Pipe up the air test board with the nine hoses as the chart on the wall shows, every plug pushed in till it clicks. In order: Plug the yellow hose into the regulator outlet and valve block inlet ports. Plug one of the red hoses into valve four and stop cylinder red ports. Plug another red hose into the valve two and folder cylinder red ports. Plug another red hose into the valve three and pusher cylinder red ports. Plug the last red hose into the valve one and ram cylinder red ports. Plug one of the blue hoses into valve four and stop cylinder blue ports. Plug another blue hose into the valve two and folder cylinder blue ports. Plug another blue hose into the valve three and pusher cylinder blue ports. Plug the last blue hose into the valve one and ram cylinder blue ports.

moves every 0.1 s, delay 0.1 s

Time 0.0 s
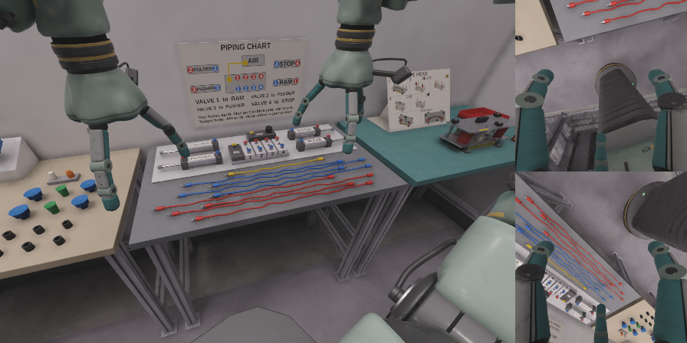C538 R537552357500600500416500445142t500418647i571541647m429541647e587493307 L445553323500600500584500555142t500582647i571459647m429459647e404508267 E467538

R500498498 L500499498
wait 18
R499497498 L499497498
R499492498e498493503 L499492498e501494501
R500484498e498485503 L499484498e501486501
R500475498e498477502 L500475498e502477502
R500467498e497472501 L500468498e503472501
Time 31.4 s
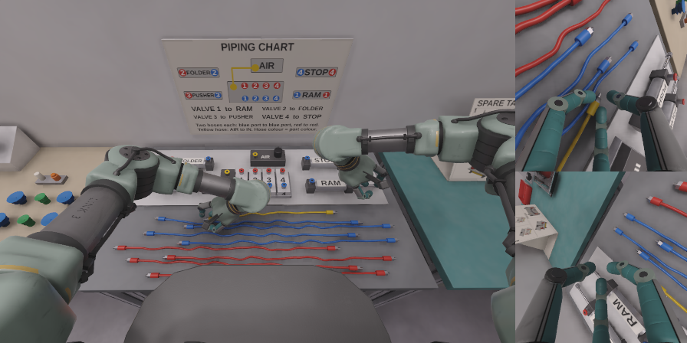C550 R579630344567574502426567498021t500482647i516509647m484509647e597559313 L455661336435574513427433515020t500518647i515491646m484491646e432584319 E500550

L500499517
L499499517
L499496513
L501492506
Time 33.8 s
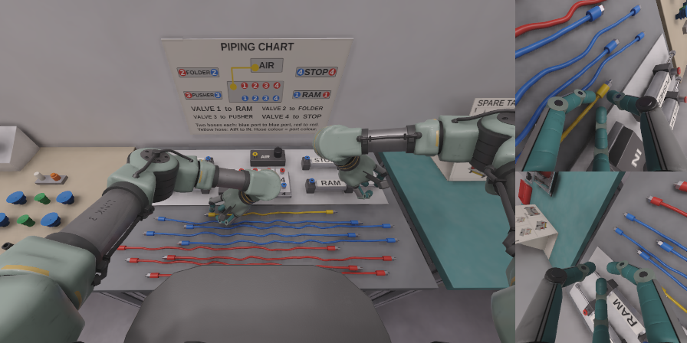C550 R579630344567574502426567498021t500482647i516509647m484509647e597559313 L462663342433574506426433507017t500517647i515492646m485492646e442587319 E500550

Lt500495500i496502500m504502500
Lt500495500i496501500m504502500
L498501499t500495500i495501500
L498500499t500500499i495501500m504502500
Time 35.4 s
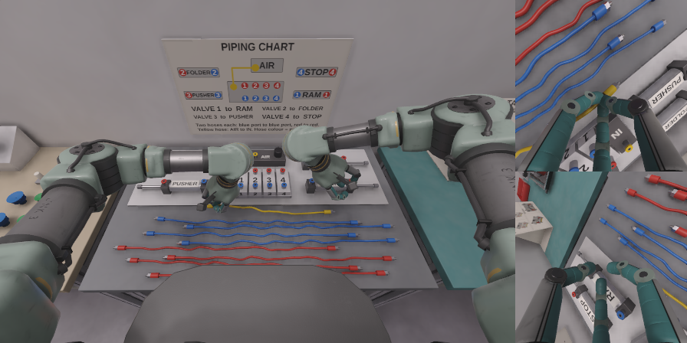C550 R558631343567574502426567498021t500482647i516509647m484509647e579558321 L463650341471596506405471507000t500505644i508500648m493499647e414581317 E500550

R472548496 L501489499500500479500t500483489i467515473m532515473
R484547498500499500500e479548495 L501491499500500483500t500483488i467515471m533516472
R493540498e490543492 L501494499500500489500t500482488i466516470m534516471
R498531499 Lt500482487i465516469m534516470
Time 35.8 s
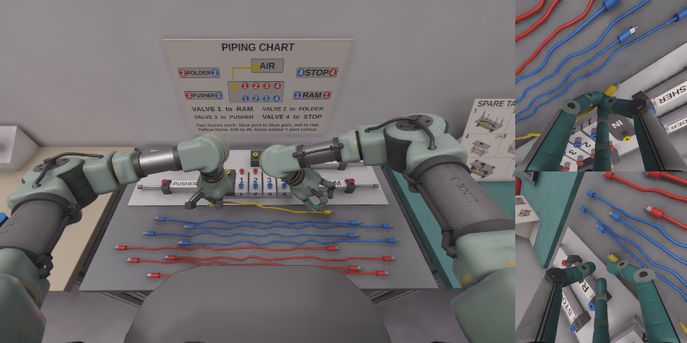C550 R547647343568574502426568497021t500482647i516509647m484509647e567574322 L464646341497600506400497507000t500505643i508500648m493499647e401585309 E500550

R500519499 Lt500481487i464516468m535517469
Li464517466m536517467
Lt500480486i463517465m536518466
Li462518464m537518465
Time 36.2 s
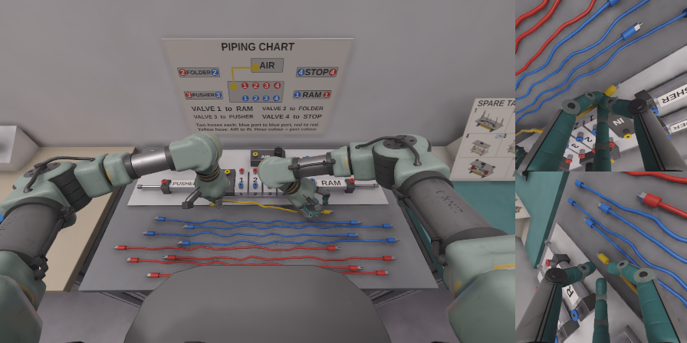C550 R546654343567574502426567497021t500482647i516509647m484509647e566578320 L464646341500600506400500507000t500505643i508500648m493499647e400585309 E500550

hold
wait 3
R501499499 L502499499
R502499499
hold
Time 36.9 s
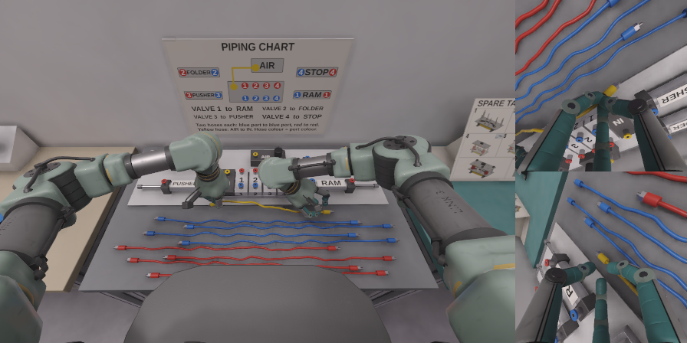C550 R546654343567574502426567497021t500482647i516509647m484509647e566578320 L464646341500600506400500507000t500505643i507500648m493499647e400585309 E500550

hold
hold
R504504496500499500500
R508511495500498500500
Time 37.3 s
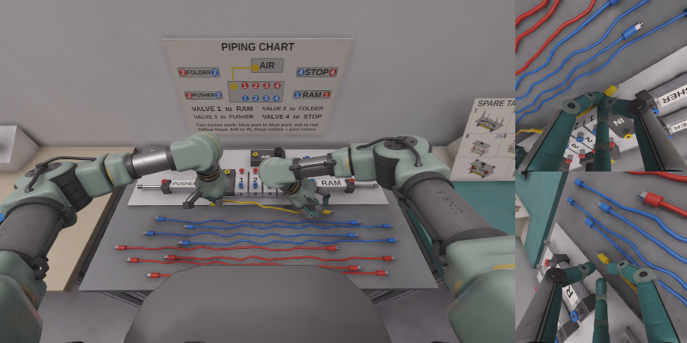C550 R547654343567574502426567497021t500482647i516509647m484509647e566579320 L465646342500600506400500507000t500505643i507500648m493499647e401585309 E500550

R509517494
R508518496500497501500
R505516497
R503512498
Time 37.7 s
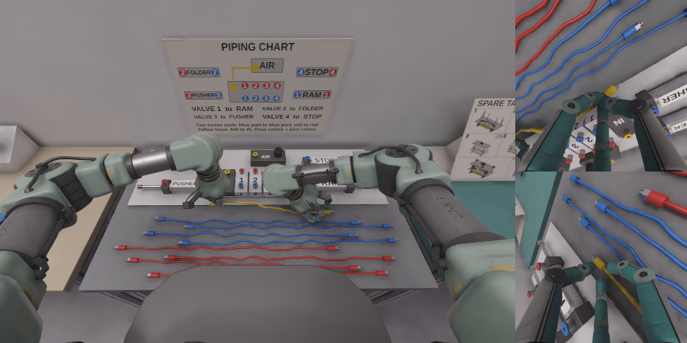C550 R549659341567574504426567495021t500482647i516509647m484509647e568582318 L465646341500600506400500507000t500505643i507500648m493499647e401585309 E500550

R501508498
R500505499t500505500i496498500m504498500
R500503499t500506500i496497500m504497500
R500502499t500506500i495497500m505497500
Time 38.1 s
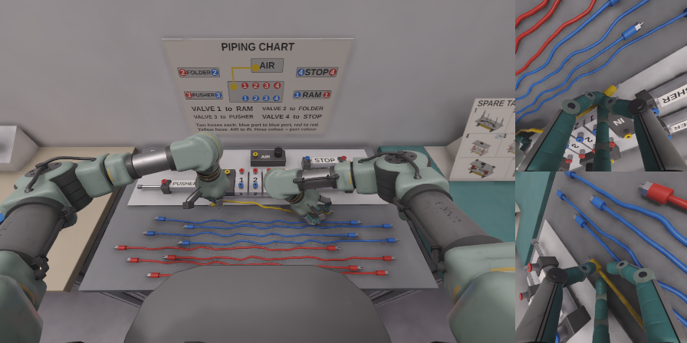C550 R550663341567575504426567494017t500484647i515508647m486508647e569586317 L465646342500600506400500507000t500505643i507500648m493499647e401585309 E500550

Rt500506500i495498500m505497500
R500501499t500506500i495498500m505498500
Rt500501500i495498500m505498500
R501500498t500500499i494498500m506497500
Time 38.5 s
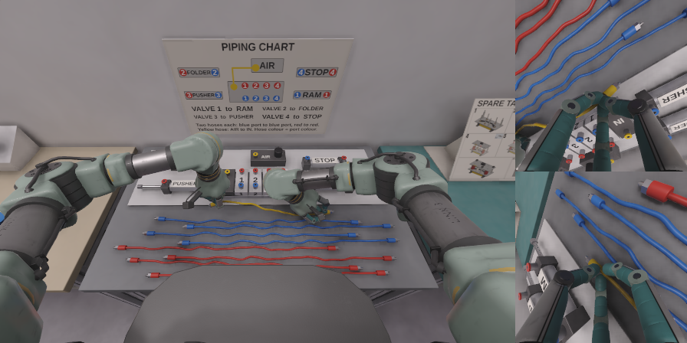C550 R549663342567574505426567495006t500489648i510505648m490505647e568586317 L465646342500600506400500507000t500505643i507500648m493499647e401585309 E500550

R501495498i493497499m506497499
R502489498i493497499m503499499
R500478499500500502500i491497498
R498470499500500505500t500504498i491497495m509497495
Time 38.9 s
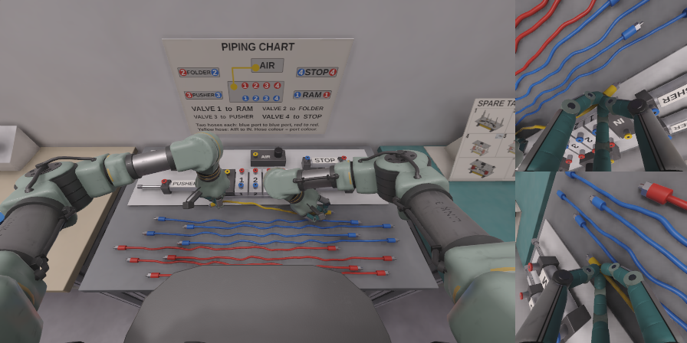C550 R549661341566575505425566494004t500489647i508503649m489503649e569584317 L465646341500600506400500507000t500505643i507500648m493499647e401585309 E500550

R496465499500500507500t500513494i481490487m522490487
R495465498499500509500t500522487i471484475m533484475
R495470498499500509500t500526482i464481465m538481465e516483501
R496477498499501508500t500525482
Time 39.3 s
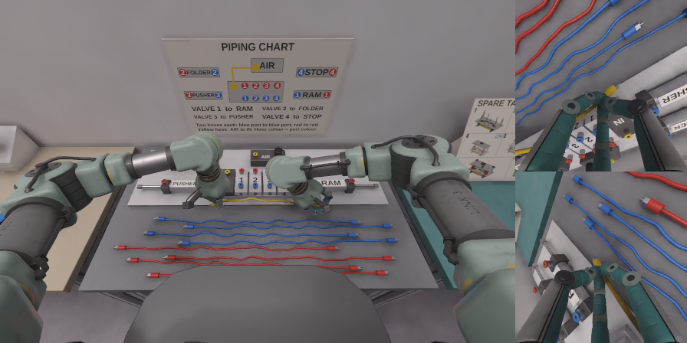C550 R548651341560580505420560494000t500494645i506501647m493501647e573577319 L465646342500600506400500507000t500505643i507500648m493499647e401585309 E500550

R497486499i464482465
R499493499500500503500
R499497499500500501500
hold
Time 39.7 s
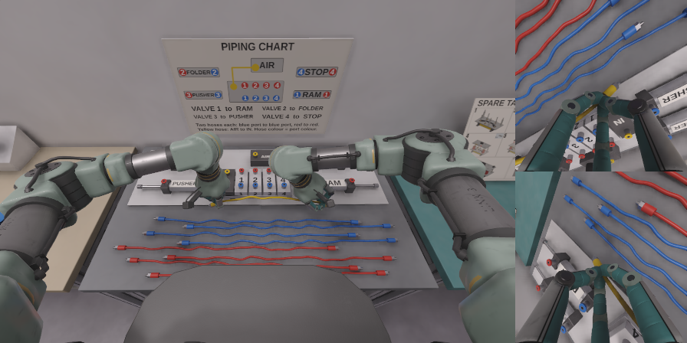C550 R547647341555583504417555494000t500494644i506501647m493501647e577573319 L465646342500600506400500507000t500505643i507500648m493499647e401585309 E500550

hold
R500498499
hold
hold
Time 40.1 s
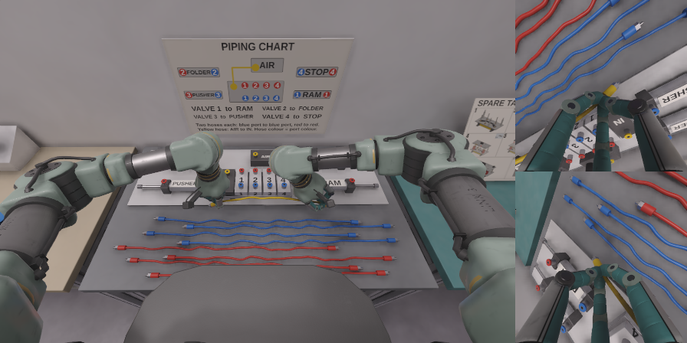C550 R547647341555583504417555494000t500494644i506501647m493501647e577573319 L465646342500600506400500507000t500505643i507500648m493499647e401585309 E500550

hold
hold
hold
hold
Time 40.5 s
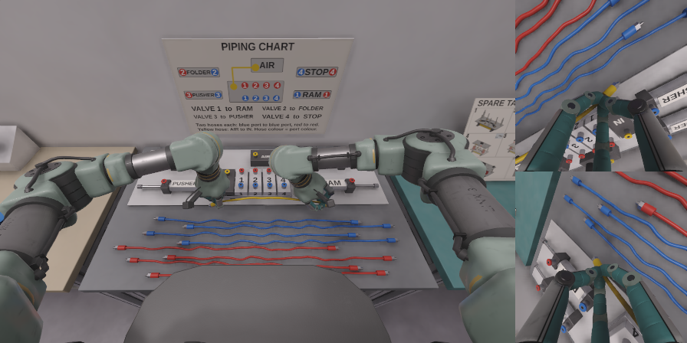C550 R547647341555583504417555494000t500494644i506501647m493501647e577573319 L465646342500600506400500507000t500505643i507500648m493499647e401585309 E500550

hold
R500493499501503503500 L500493498500498497500
R499485499502506506500 L500486498501496494500
R497474499504510511500 L499476499502493490500
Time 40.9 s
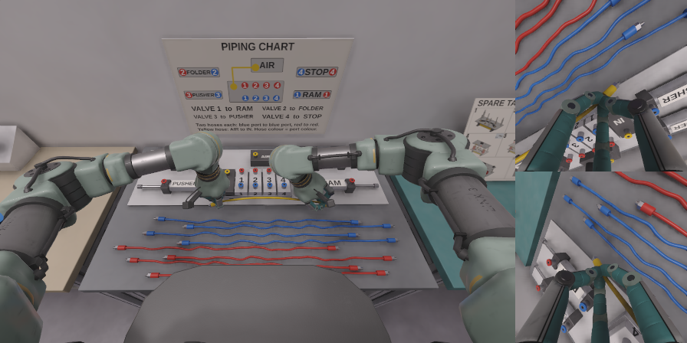C550 R547645341553585503415553497000t500494644i506501647m493501647e578572319 L465644341503600506400502505000t500505643i507500648m493499647e399584308 E500550

R495466499504513514500 L499469499502491487500
R490461499505515517500 L499464499502489484500
R487460499505516517500 L499463498502488483500
R481461499505517517500e516482496 L499465499502488483500
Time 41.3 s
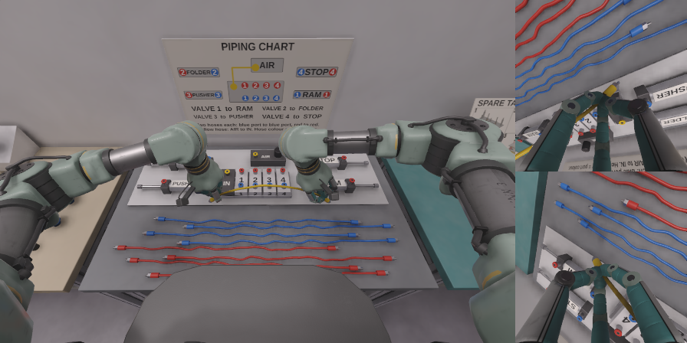C550 R543634341538592501408538513000t500494644i506501647m493501647e585564318 L465634342518598510402518494000t500504643i507500648m493499647e391581305 E500550

R477465500505517517500 L499469499502488483500
R471472501505517518500 L499476500502489483500
R466480501505517518500 L499483500502488483500
R460488501505517518500 L500489500502489484500
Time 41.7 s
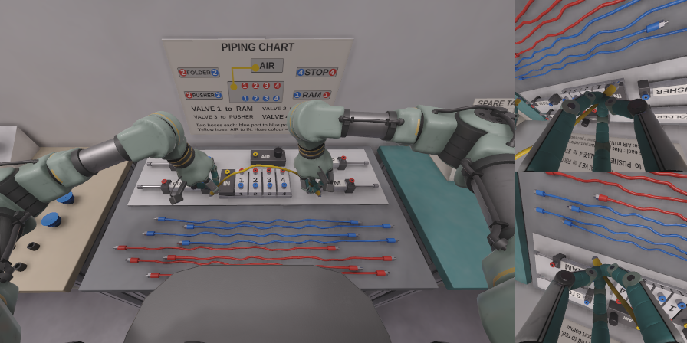C550 R534625342519598501407518533000t500494644i506501647m493502647e588561317 L465625342534593516409537482000t500504643i507500648m493499647e384581299 E500550

R455493500505517517500 L500494499502488484500e486518477
R451497500506516517500 L500497499502488483500
R450498500506516517500 L500499500503488483500
R450498502506516518500e484521503 L500500501503488483500
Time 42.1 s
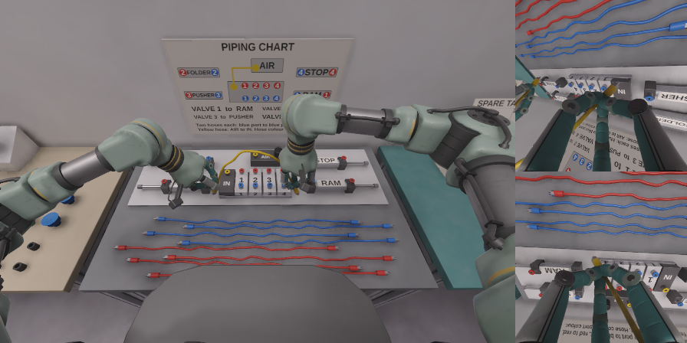C550 R518624342501600505414498551000t500494644i506501647m493502647e585563318 L465624342549584523421554471000t500504643i507500648m493499647e379587291 E500550

R450498505506516518500e484523502 L501500502503489484500
R453499515506517518500e481525502 L501500508502489484500t500480486
R458500528505516518500 L501500515502489484500
R468501544505516517500 L500502525502489484500
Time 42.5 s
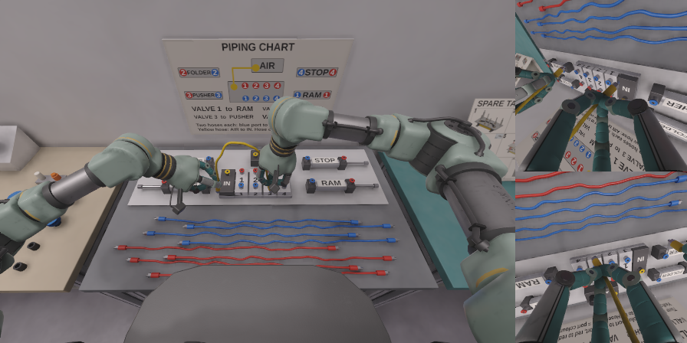C550 R503624346485598512425480563000t500494644i506501647m493502647e581569319 L466624344559575531434566464000t500504643i507500648m493499647e376591285 E500550

R478503556505514515500 L500504532502490486500
R488506564504511512500 L501506537502492489500
R494509568503507508500 L501509539502494493500
R498512569 L501512539501497496500
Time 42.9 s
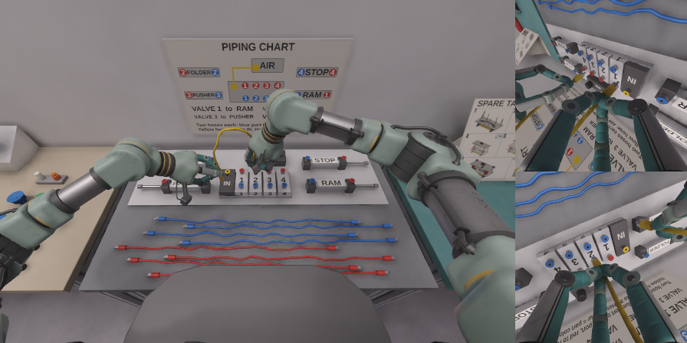C550 R495625364471594520440467573000t500494644i506501647m493502647e575575319 L466626355566565539449576459000t500504643i507500648m493498647e378596282 E500550

R500514567 L501514538
R501514560 L501513534
R501512550 L501511528
R502509537502500500500 L501509521
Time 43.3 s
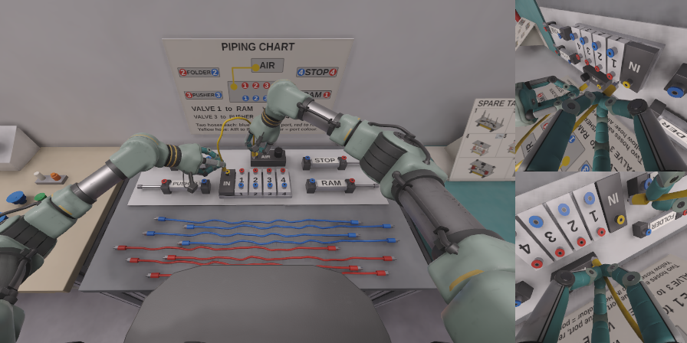C550 R494630386469593520442465574000t500494644i506501647m493502647e562577321 L466630368567563540452577459000t500504643i507500648m493498647e384599287 E500550

R502505526 L501506514
R502503514 L501502508
R502500506
L501499500
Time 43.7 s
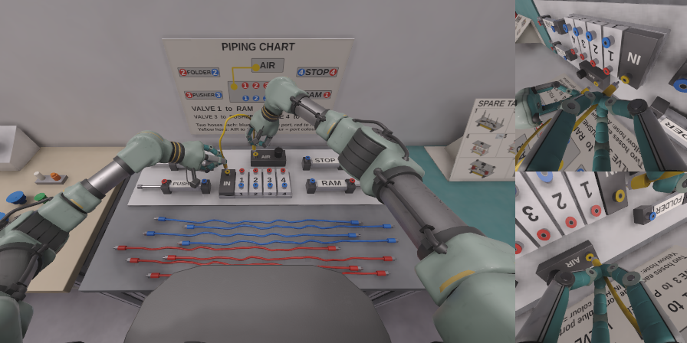C550 R494633395469593521442464573000t500494644i506501647m493502647e550575322 L466633373567563540452577459000t500504643i507500648m493498647e388600290 E500550

hold
hold
hold
hold
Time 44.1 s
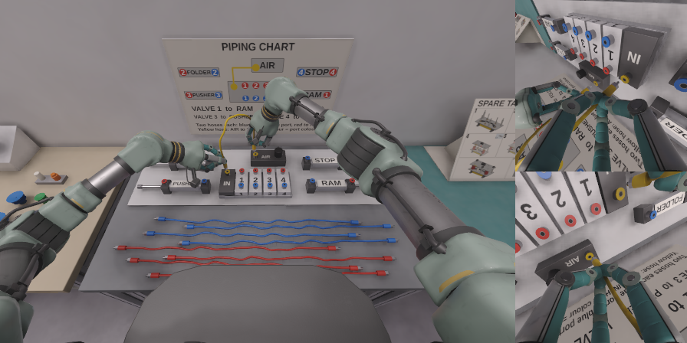C550 R494633396469593522442464573000t500494644i506501647m493502647e550575322 L466633373566563540452577459000t500504643i507500648m493498647e388600290 E500550

hold
R502497497
hold
hold
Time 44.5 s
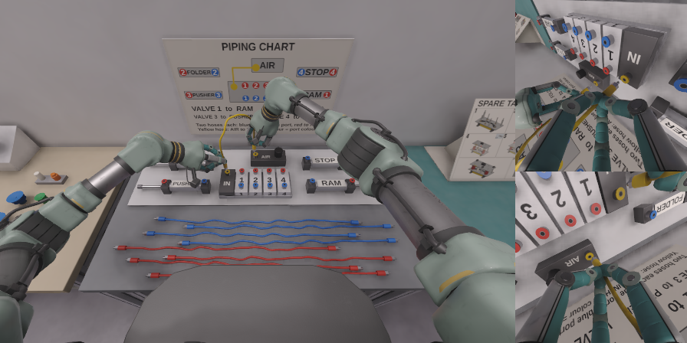C550 R494632396470593522442464573000t500494644i506501647m493502647e550575322 L466633373566563540452577459000t500504643i507500648m493498647e388600290 E500550

hold
hold
hold
R502499498 L501499499
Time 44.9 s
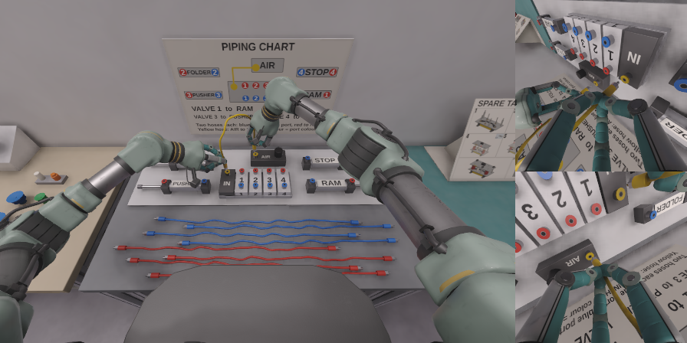C550 R495632396470593522442464573000t500494644i506501647m493502647e551575322 L466633373566563540452577459000t500504643i507500648m493498647e388600290 E500550

R503503499500500501500 L500503499500500502500
R505507501499500502500 L499507500500500505500
R505509502 L501509501499500507500
R504508502499500502500 L504507503499500507500
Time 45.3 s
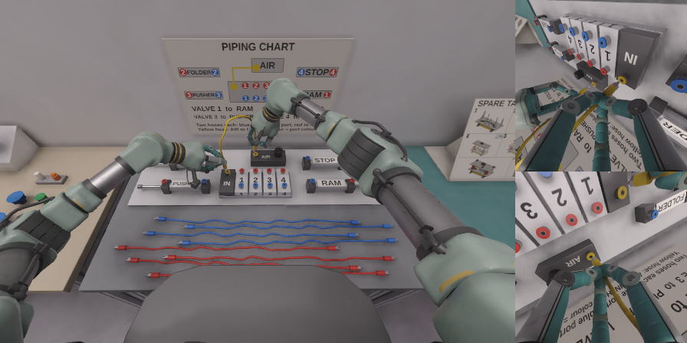C550 R495634396468592521443463573000t500494644i506501647m493502647e550576322 L466635373565565540450576459000t500504643i507500648m493498647e388600290 E500550

R502505501500500502500 L505505504
R501503500 L504504503
R501502499 L503503503
R501502499 L503502502
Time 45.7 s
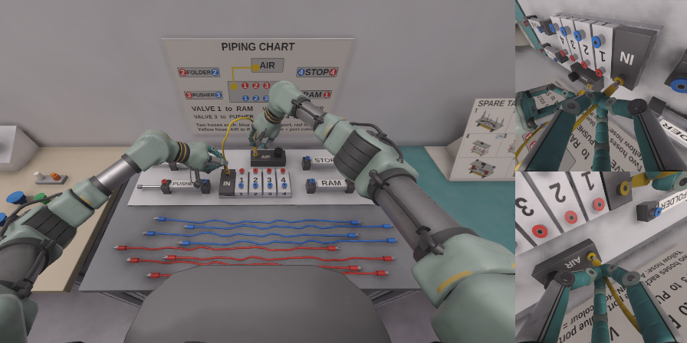C550 R496636397467592521443463574000t500494644i506501647m493502647e548577322 L466637375561568540446573458000t500504643i507500648m493498647e391600292 E500550

R501502499 L503502502
R501502499 L502502502
R502502499 L502503501
R501502498 L502503500499500502500
